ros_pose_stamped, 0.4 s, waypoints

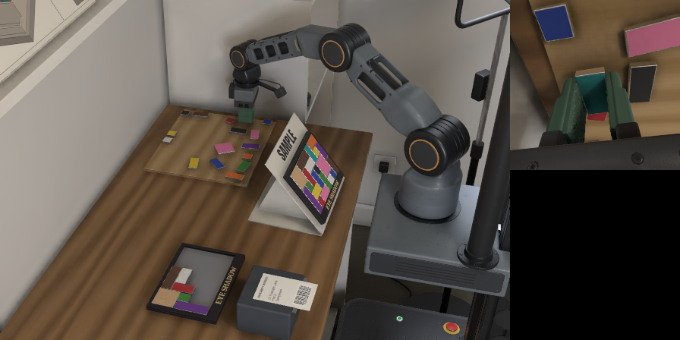R 583 -277 42, 1 0 -100, -8 100 0, 22. Base. Camera 110 1479 1111, 20 -80 -57, -97 -25 1
pose: {position: {x: 0.5825, y: -0.2769, z: 0.0416}, orientation: {x: -0.040, y: 0.999, z: 0.000, w: 0.004}}
gripper: {position: 0.0223}
base: {forward: 0.0000, left: 0.0000, turn_left: 0.000}

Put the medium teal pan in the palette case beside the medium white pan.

pose: {position: {x: 0.5786, y: -0.1936, z: 0.1097}, orientation: {x: -0.033, y: 0.999, z: 0.001, w: 0.004}}
gripper: {position: 0.0002}
